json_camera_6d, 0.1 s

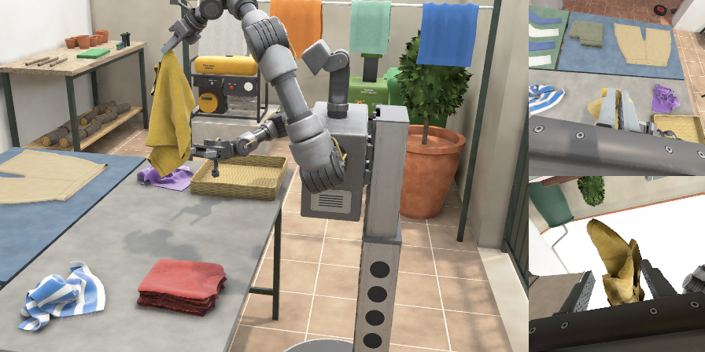R -240 -80 1992, -36 9 -93, 93 15 -35, 69. L -301 -389 1738, -71 54 45, 33 -32 89, 6. Base. Camera 923, 1 -93 -37
{"right": {"position": [-0.240, -0.080, 1.992], "rotation": [-0.107, 0.984, 0.139, 0.926, 0.150, -0.347], "gripper": 0.069}, "left": {"position": [-0.301, -0.389, 1.738], "rotation": [-0.626, -0.778, -0.049, 0.326, -0.319, 0.890], "gripper": 0.006}, "base": [0.000, 0.000, 0.000]}

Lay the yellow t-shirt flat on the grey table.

{"right": {"position": [-0.239, -0.081, 1.990], "rotation": [-0.106, 0.986, 0.130, 0.929, 0.145, -0.340], "gripper": 0.069}, "left": {"position": [-0.301, -0.389, 1.738], "rotation": [-0.626, -0.778, -0.049, 0.326, -0.319, 0.890], "gripper": 0.007}, "base": [0.000, 0.000, 0.000]}
